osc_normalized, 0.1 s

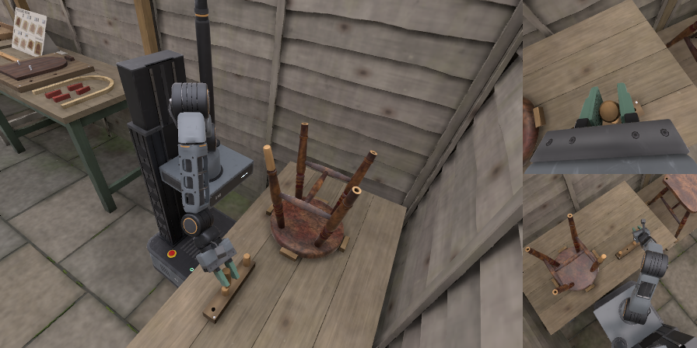R 465 -309 200, 76 -16 -63, -20 -98 1, 25. Base. Camera 735 -606 944, -41 64 -65, 81 58 6

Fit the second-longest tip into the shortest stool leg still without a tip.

[0.037, 0.113, 0.089, -0.005, 0.014, 0.072, 1.00, 0.000, 0.000, 0.000]
